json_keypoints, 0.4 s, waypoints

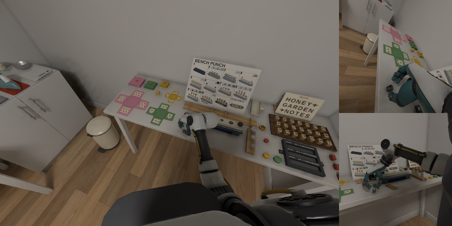R 487 -178 838, 4 2 -100, 86 50 5, 30, tips 15 25 124, 24 69 126, 6 69 125, -10 40 66, -22 39 60. Base. Camera 69 -16 1517, 63 -11 -77, -17 -99 0
{"arm": {"points": [482.2, -180.5, 957.9, 465.6, -190.1, 836.9, 508.5, -165.3, 839.2], "thumb": [15.2, 24.7, 124.1], "index": [23.7, 69.3, 125.5], "middle": [6.1, 69.4, 125.4], "ring": [-9.9, 40.2, 66.4], "little": [-21.6, 38.8, 60.0]}, "base": [0.0, 0.0, 0.000]}

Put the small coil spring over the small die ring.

{"arm": {"points": [482.4, -180.3, 938.4, 471.0, -187.1, 817.6, 503.9, -168.1, 819.4], "thumb": [15.3, 29.8, 124.1], "index": [23.7, 61.0, 125.6], "middle": [6.1, 62.1, 125.5], "ring": [-10.7, 40.2, 65.9], "little": [-21.4, 38.8, 60.1]}}
